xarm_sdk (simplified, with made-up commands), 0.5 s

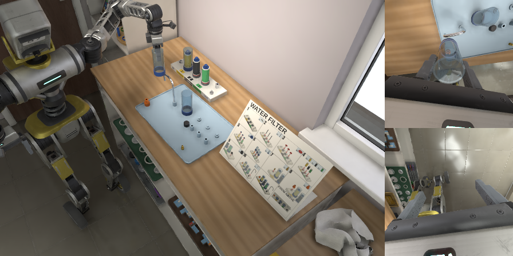R 288 -283 298, 0 0 -100, 0 -100 0, 110. L 200 474 304, 0 0 -100, 82 -58 0, 55. Base. Camera 1129 -305 1111, -45 50 -74, 74 67 0
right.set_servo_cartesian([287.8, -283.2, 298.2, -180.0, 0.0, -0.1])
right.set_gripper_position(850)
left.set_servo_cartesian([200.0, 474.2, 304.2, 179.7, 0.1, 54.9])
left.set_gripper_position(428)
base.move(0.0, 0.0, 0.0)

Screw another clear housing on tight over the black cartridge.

left.set_servo_cartesian([197.8, 579.1, 304.0, 180.0, -0.1, 76.1])
left.set_gripper_position(345)
